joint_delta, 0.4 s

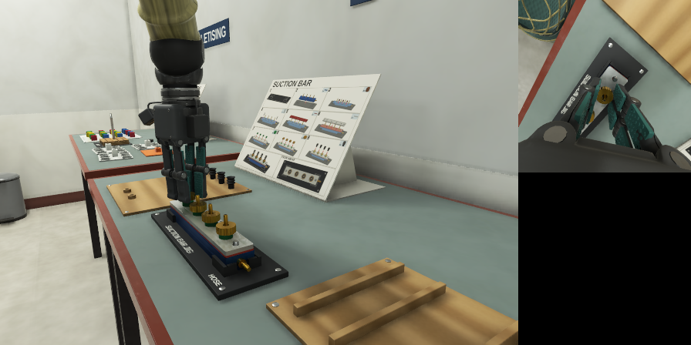R joints 134 21 29 115 -56 -44 131, 659 -129 851, -1 -1 -100, 97 26 -1, 24. Torso joints 552. Camera 422 -679 1019, 57 79 -24, 81 -59 -2

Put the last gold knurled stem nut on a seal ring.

R531439441501589557756515
